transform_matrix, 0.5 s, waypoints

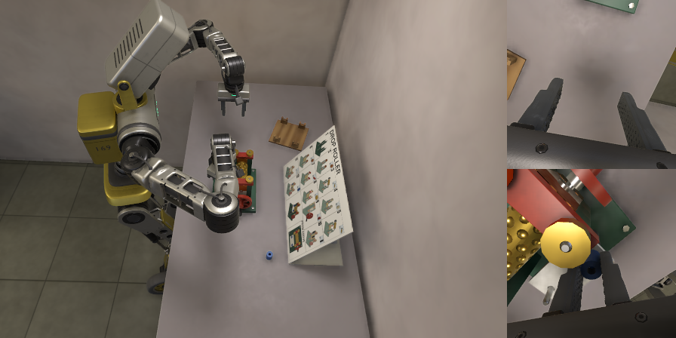R 293 -170 117, 0 0 -100, -70 -71 0, 21. L 380 52 232, 0 0 -100, -97 24 0, 62. Base. Camera 167 -875 1166, 19 56 -80, 97 -24 6
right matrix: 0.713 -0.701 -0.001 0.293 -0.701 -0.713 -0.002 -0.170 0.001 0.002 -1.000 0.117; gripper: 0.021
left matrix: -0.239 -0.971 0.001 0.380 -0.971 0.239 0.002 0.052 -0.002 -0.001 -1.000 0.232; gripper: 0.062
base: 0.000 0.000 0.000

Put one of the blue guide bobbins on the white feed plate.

right matrix: 0.713 -0.701 -0.001 0.293 -0.701 -0.713 -0.002 -0.170 0.001 0.002 -1.000 0.108; gripper: 0.036
